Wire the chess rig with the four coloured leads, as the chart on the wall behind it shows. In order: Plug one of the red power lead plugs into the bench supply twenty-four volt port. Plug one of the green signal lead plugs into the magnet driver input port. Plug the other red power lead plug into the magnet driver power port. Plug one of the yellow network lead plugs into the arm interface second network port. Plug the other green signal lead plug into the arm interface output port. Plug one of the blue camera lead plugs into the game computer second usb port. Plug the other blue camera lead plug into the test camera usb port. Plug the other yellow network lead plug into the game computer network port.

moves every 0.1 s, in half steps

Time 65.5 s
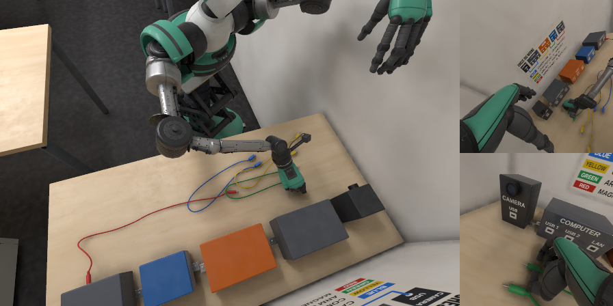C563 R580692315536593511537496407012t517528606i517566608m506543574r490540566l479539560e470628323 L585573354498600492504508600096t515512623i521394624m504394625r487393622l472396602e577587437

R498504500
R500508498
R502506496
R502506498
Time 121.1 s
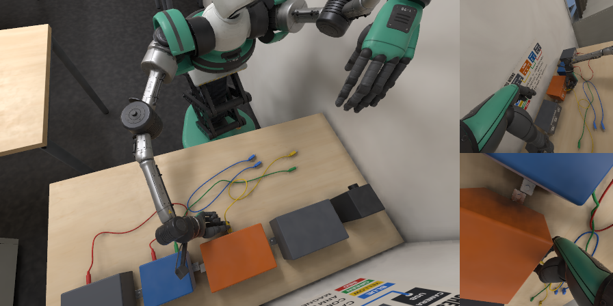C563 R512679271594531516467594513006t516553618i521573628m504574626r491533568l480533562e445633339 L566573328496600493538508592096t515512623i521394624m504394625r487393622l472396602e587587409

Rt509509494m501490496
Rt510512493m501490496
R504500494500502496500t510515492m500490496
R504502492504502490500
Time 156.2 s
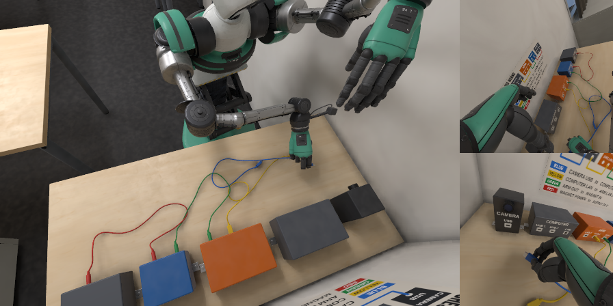C563 R585677333533594492491495401000t522555618i522573627m504568626r491533568l481534562e487634344 L566573328496600493538508592096t515512623i521394624m504394625r487393622l472396602e587587409

R483490464548538489500
R479492466550536489500
R479492468550536489500
R477492468548536485500
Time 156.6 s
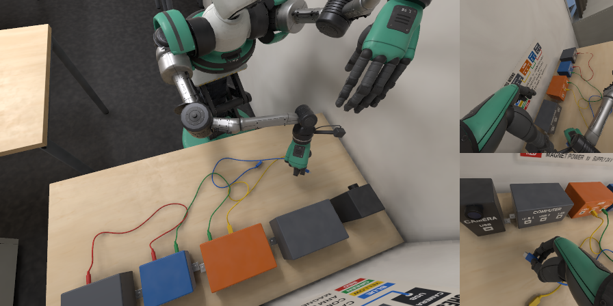C563 R581675326543589517465534413000t522555618i522573627m504568626r491533568l481534562e485636344 L566573328496600493538508592096t515512623i521394624m504394625r487393622l472396602e587587409

R473496468546538481500
R467504467542538473500
R465510467537536467500
R462514471531536461500
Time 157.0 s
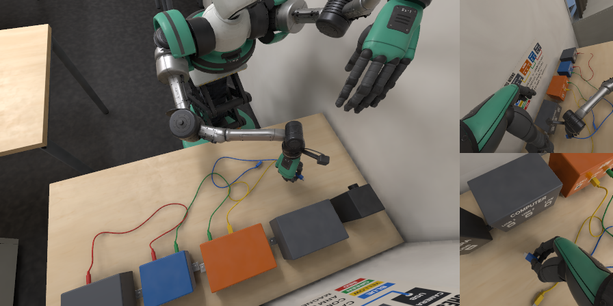C563 R576676320565571526455564438000t522555618i522573627m504568626r491533568l481534562e477642342 L566573328496600493538508592096t515512623i521394624m504394625r487393622l472396602e587587409

R460516473529536458500
R460518473529536456500
R462518475529536456500e420558517
R464518477527534460500
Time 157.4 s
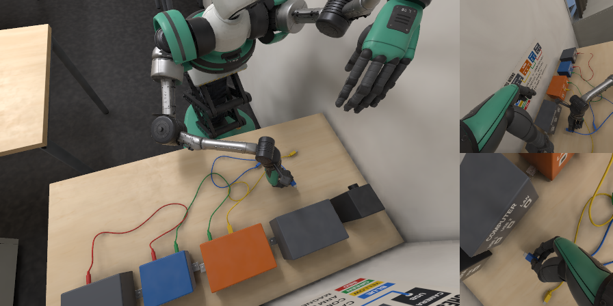C563 R570678315586547519463584460000t522555618i522573627m504568626r491533568l481534562e460652344 L566573328496600493538508592096t515512623i521394624m504394625r487393622l472396602e587587409

R468516477525532464500
R485510470516522474500
R497506464510512484500
R504502474
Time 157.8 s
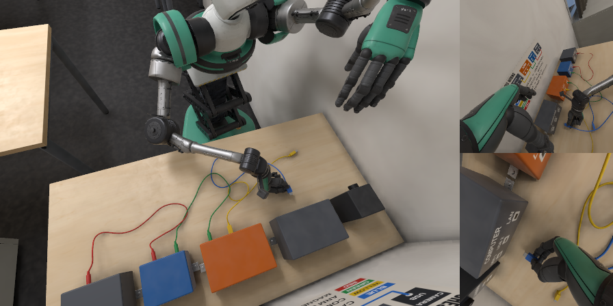C563 R566680308596527509475594478000t522555618i522573627m504568626r491533568l481534562e452658347 L566573328496600493538508592096t515512623i521394624m504394625r487393622l472396602e586587409

hold
hold
hold
R504498486496502502500
R511498470494502506500
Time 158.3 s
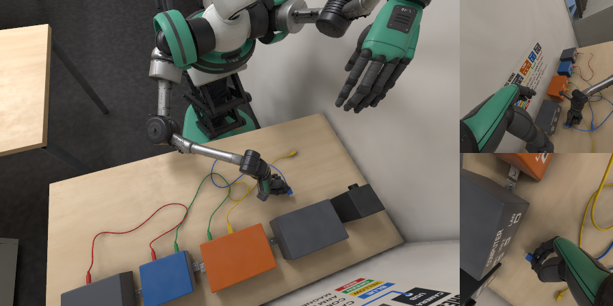C563 R567680306596528508475594477000t522555618i522573627m504568626r491533568l481534562e453658347 L566573328496600493538508592096t515512623i521394624m504394625r487393622l472396602e586587409

R513498462494500508500
R513500466494500508500
R509500470
R508498476496500504500
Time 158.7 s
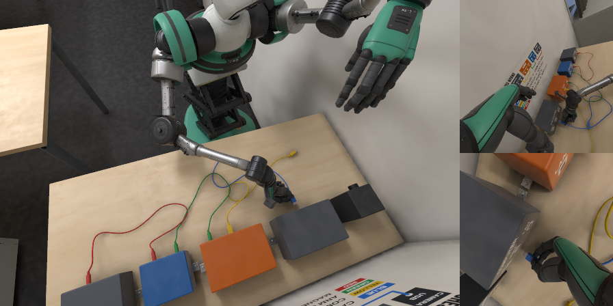C563 R569680299594532507471592473000t522555618i522573627m504568626r491533568l481534562e459655345 L566573328496600493538508592096t515512623i521394624m504394625r487393622l472396602e586587409

R506498482
R506498488
R502500494
hold
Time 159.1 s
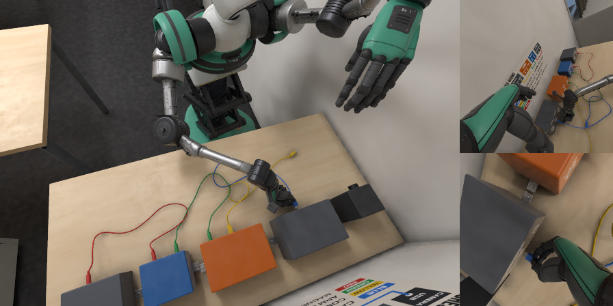C563 R570680296594533507470591472000t522555618i522573627m504568626r491533568l481534562e462654344 L566573328496600493538508592096t515512623i521394624m504394625r487393622l472396602e586587409

hold
R500500498
R500500494
R502500492
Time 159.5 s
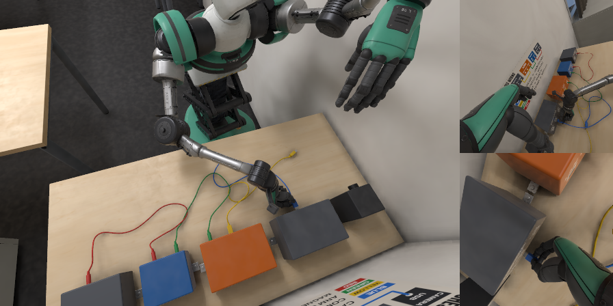C563 R570680296594533507470591472000t522555618i522573627m504568626r491533568l481534562e462654344 L566573328496600493538508592096t515512623i521394624m504394625r487393622l472396602e586587409

R502498492502500500500
R502498494
R502498494504500500500
R502498492504500500500
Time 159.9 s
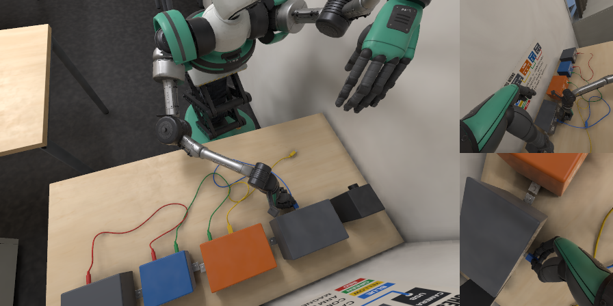C563 R571680294594533508470592474000t522555618i522573627m504568626r491533568l481534562e463653344 L566573328496600493538508592096t515512623i521394624m504394625r487393622l472396602e586587409

R502498492504500502500
hold
R502500494
hold
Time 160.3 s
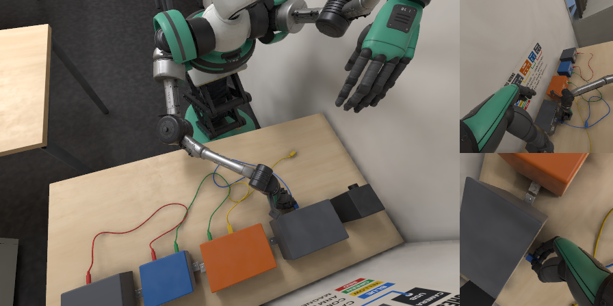C563 R571680294594534509469592476001t521555618i522573627m504568626r491533568l481534562e465652344 L566573328496600493538508592096t515512623i521394624m504394625r487393622l472396602e586587409

hold
hold
R498500494504500492500
R498500490508500490500
R500500490504500504500
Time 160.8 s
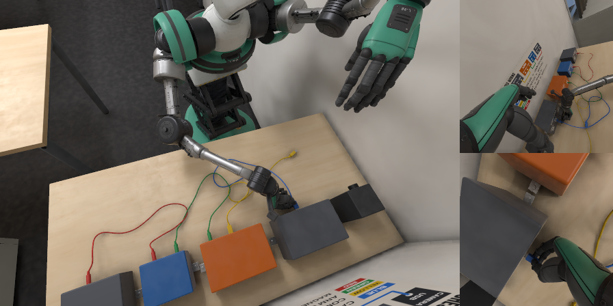C563 R571680294595531510472594479001t521555618i522572627m504568626r491533568l481534562e465653344 L566573328496600493538508592096t515512623i521394624m504394625r487393622l472396602e586587409

R506496492498502520500
R506496494500502510500t497503499m501501499
R504500492504500492500t495505498m501501498
R500500492504500490500t494506497m501501498
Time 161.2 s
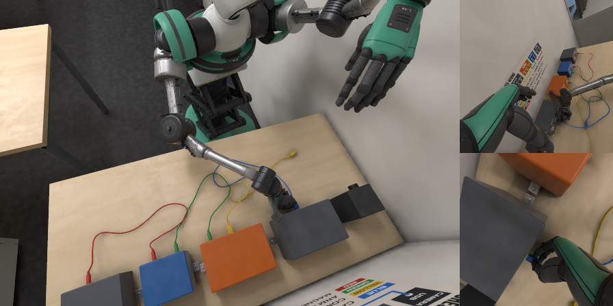C563 R571680293593535510467592480003t518553618i521572627m504570625r491533568l481534562e467651344 L566573329496600493538508592096t515512623i521394624m504394625r487393622l472396602e586587409

R500496494500500498500t495509495m501499498
R500494496498500502500t498511494m500497499
Rt500513493m500494499
hold
